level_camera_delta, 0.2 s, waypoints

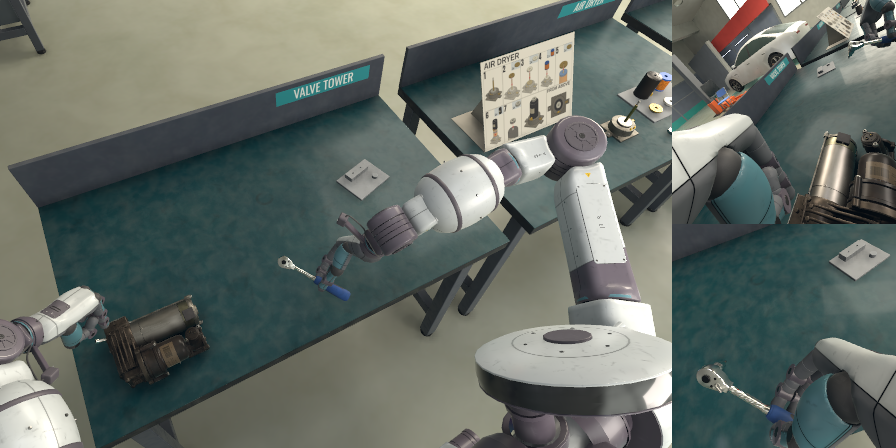R 23 991 542, -53 70 -48, 2 58 82, 12, tips 23 42 153, 35 74 155, 10 75 154. L -463 969 412, 6 98 17, -35 18 -92, 0, tips 30 -55 100, 26 -60 154, 8 -54 93. Base. Camera 1134, 4 81 58, 100 -5 0

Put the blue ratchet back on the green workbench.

R543507534513488494488t496533486i497486495m497481490 L500501500500500500500t500500500i500500500m500500500 B500500500
